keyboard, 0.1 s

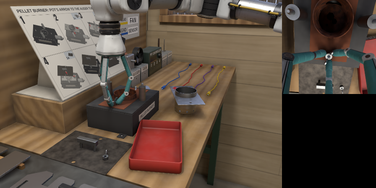R -86 286 723, 0 100 0, 67 0 -75, 15, tips 0 -14 200, 12 7 199, -12 7 199. Base. Camera 1236, 0 34 94, 100 0 0

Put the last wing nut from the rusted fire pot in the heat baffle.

> x15 thumb 0 6 -3 index -8 -5 -4 middle 8 -4 -4
